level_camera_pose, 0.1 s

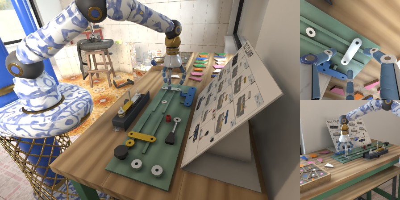R 93 346 723, 0 100 -1, 37 0 93, 77, tips 0 -47 146, 40 23 147, -40 23 147. Base. Camera 1246, -3 52 85, 100 6 0
R523586431500600499537500593077t500500500i500500500m500500500 B500500500

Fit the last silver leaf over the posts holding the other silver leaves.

R522589431500600499537500593077i500499500
